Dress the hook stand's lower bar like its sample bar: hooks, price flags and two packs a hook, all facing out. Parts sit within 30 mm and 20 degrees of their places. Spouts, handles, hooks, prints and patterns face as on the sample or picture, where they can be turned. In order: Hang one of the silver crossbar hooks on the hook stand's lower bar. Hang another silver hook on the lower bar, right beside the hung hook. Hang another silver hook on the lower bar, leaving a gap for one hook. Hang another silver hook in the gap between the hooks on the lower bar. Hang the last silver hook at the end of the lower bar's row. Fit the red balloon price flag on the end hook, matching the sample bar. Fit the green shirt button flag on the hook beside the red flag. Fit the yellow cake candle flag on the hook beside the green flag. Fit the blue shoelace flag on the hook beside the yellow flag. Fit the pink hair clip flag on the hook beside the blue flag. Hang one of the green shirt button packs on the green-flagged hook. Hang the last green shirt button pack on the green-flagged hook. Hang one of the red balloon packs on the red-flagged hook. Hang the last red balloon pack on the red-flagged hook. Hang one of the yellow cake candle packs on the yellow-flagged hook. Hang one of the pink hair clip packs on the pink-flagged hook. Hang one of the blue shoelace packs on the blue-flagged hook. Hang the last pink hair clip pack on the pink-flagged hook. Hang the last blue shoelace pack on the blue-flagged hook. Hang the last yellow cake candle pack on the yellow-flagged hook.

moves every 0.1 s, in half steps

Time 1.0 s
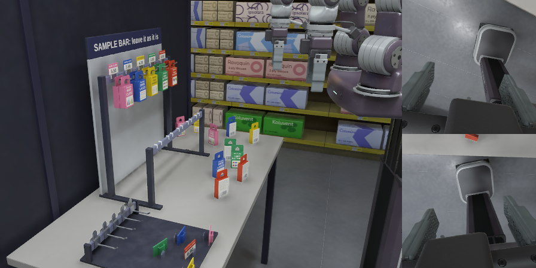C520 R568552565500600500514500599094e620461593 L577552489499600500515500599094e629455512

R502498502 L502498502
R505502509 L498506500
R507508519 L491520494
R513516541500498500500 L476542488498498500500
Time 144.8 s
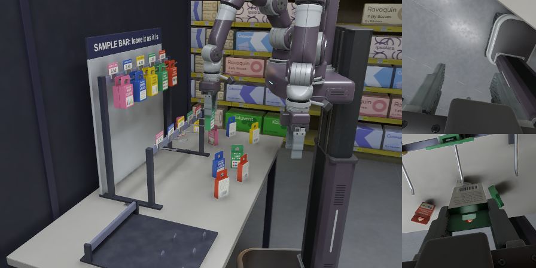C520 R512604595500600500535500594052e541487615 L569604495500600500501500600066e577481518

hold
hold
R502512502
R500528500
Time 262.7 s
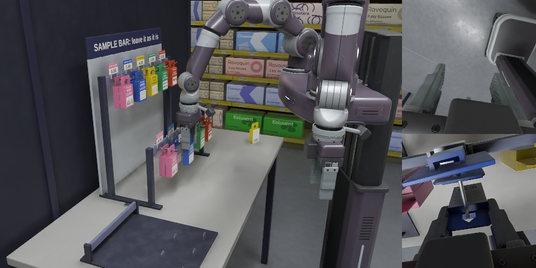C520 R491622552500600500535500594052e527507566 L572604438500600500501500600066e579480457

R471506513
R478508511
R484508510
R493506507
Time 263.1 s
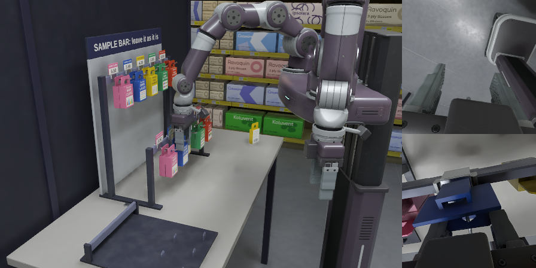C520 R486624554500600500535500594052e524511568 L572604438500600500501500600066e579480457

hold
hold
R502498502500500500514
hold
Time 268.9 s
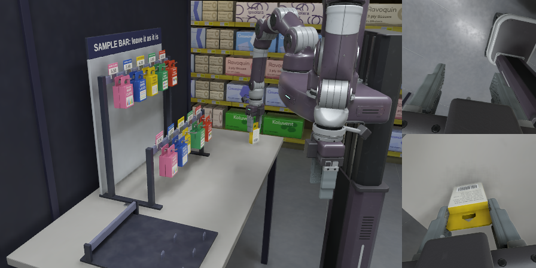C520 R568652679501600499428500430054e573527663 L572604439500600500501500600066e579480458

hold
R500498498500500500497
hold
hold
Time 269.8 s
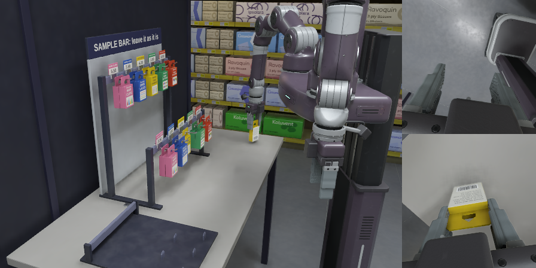C520 R567647678500600500430500429052e573524662 L572604439500600500501500600066e579480458

R467442454500478500500
R452434433500468500500
R440430421498460500500
R435430414498456500500
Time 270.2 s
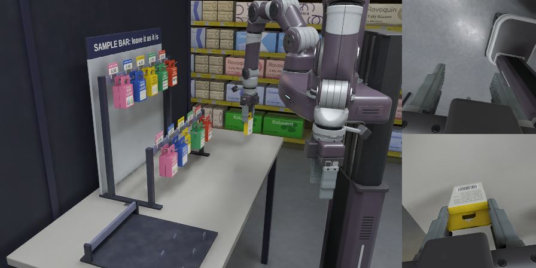C520 R556633664500600501450501413052e564509654 L572604439500600500501500600066e579480458

R436430412498456500500
R438430411498456500500
R438430411498454500500
R438430409498452500500
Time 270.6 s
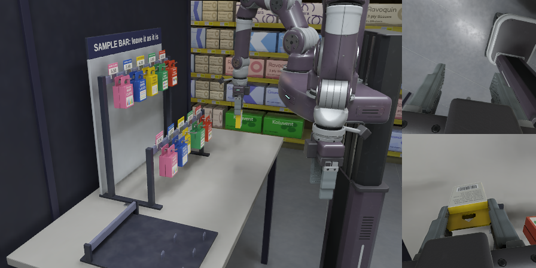C520 R542617645500600501482501402052e553494637 L572604439500600500501500600066e579480458

R439434407498448500500
R439438405498440500500
R443440401498434500500
R446444396498424500500
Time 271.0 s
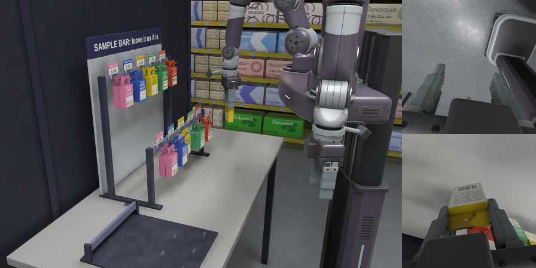C520 R530604624500600502528501404052e547481617 L572604439500600500501500600066e579480458

R451450392496414499500
R459460392496406499500
R467470395496402499500
R472480402496400499500
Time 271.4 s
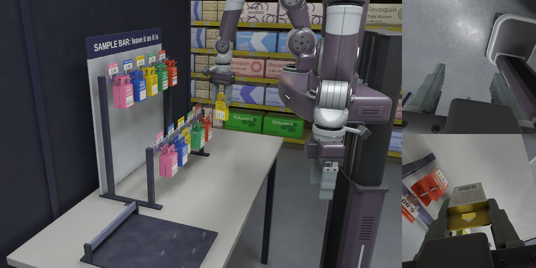C520 R522596601501600501584500445052e547475599 L572604438500600500501500600066e579480458

R477492409496400499500
R475504417498400502500
R474516423498398500500
R473530431498398500500
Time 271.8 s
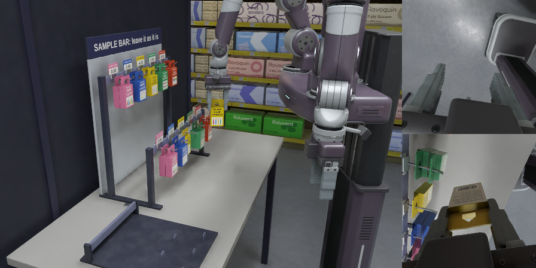C520 R517598583501600501598499518052e544476587 L572604438500600500501500600066e579480458

R470546438498400500500
R466562450498402500500
R465572458498404500500
R468572470498416502500
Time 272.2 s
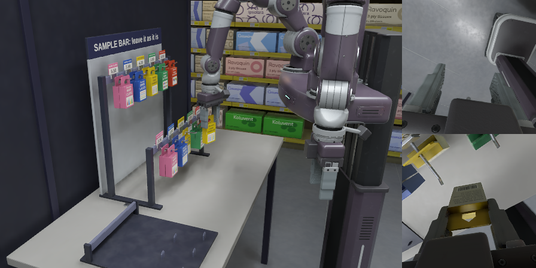C520 R509612573501600501562499578052e534488579 L572604438500600500501500600066e579480458

R475564482498434502500
R484548489498454502500
R491530494500472502500
R496514499500486500500
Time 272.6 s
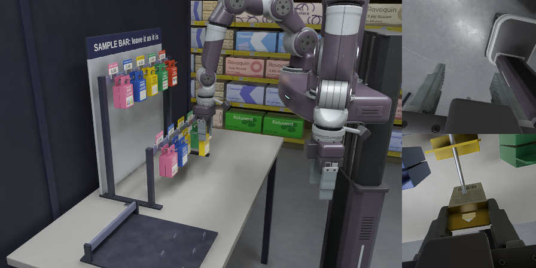C520 R506621570500600500536500593052e528498576 L572604438500600500501500600066e579480458

hold
hold
hold
R492500509
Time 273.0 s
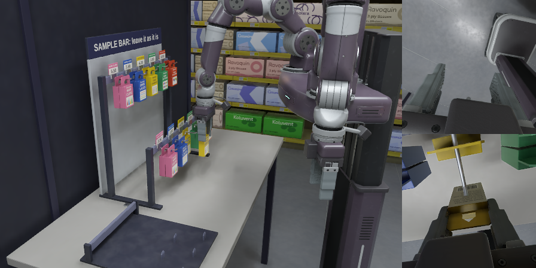C520 R506622570501600500535500594052e528499576 L572604438500600500501500600066e579480458

R481502515500500502500
R473502516
R469500517
R469502517
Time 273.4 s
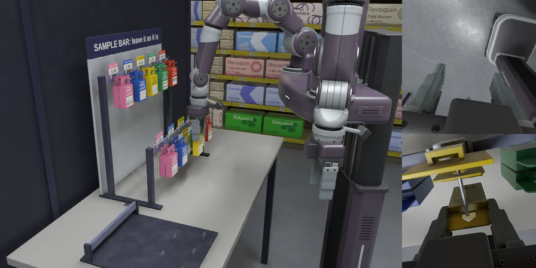C520 R500622573500600500535500594052e526501579 L572604438500600500501500600066e579480458

R469506515
R476508512
R487508508
R493504505
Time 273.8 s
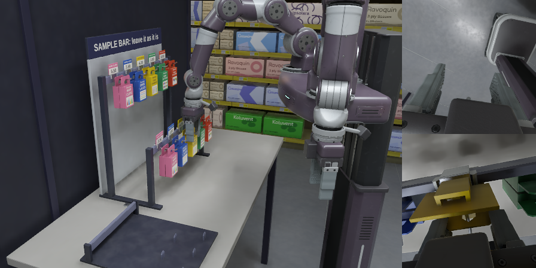C520 R494624575500600500535500594052e524504581 L572604438500600500501500600066e579480458

hold
hold
hold
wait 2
R504498501
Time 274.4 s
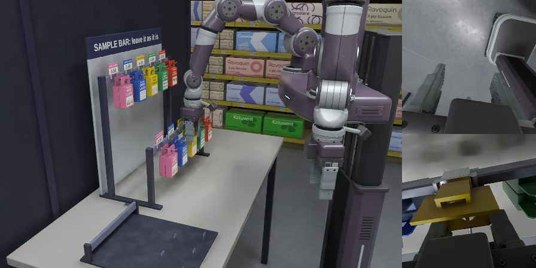C520 R494624575500600500535500594052e523505581 L572604438500600500501500600066e579480458

hold
hold
hold
R502500500500502500514
hold
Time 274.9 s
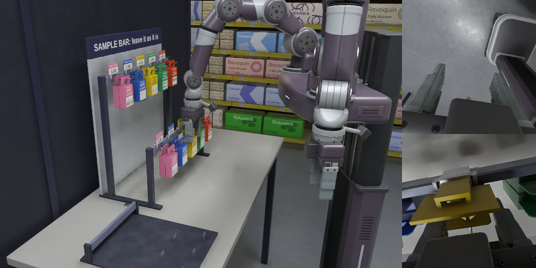C520 R494625575500600500536500593066e523505580 L572604438500600500501500600066e579480458

hold
hold
R508496499
R521496495
R536494490
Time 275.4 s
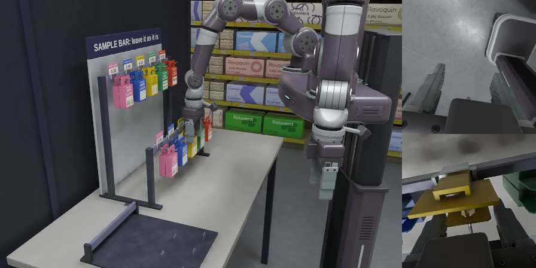C520 R496624574500600500536500593066e524504580 L572604438500600500501500600066e579480458

R550488482
R561476478
R569460475
R571448473
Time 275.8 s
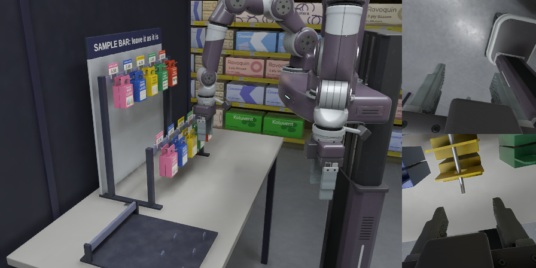C520 R508619570499600500536500593066e530496576 L572604438500600500501500600066e579480458

R571442475
R560450480500500498528
R541466487
R521480493
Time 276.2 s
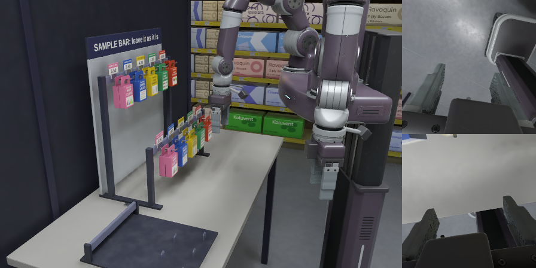C520 R521609565499600501536500593094e539486572 L572604438500600500501500600066e579480458

hold
hold
hold
hold
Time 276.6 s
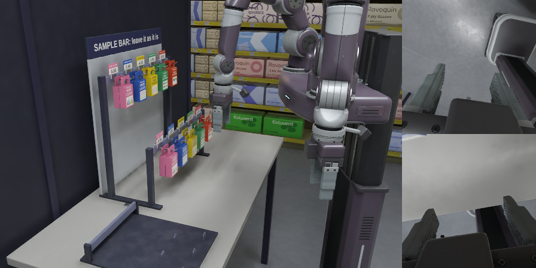C520 R521608565500600500536500593094e540485572 L572604438500600500501500600066e579480458

hold
hold
hold
hold
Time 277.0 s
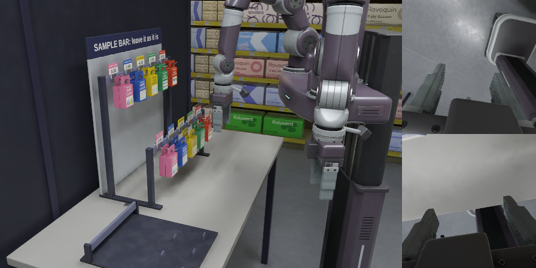C520 R521608565500600500536500593094e540485572 L572604438500600500501500600066e579480458

hold
hold
hold
hold
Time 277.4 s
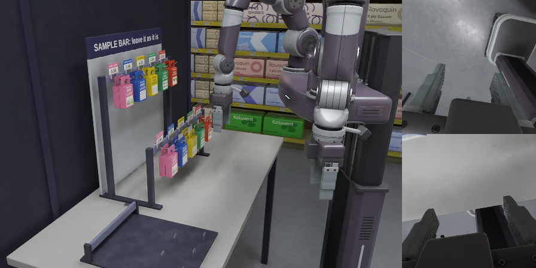C520 R521608565500600500536500593094e540485572 L572604438500600500501500600066e579480458

done
